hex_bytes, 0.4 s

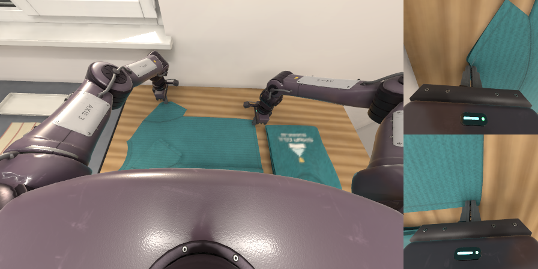R 295 649 389, 0 100 1, 5 -1 100, 2. L -219 650 538, 0 100 1, -5 1 -100, 2. Base. Camera 664, 0 90 44, 100 0 0

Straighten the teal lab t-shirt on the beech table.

8037EC7E57FE80B7FDFFF7FE81580680A801800F39800800800
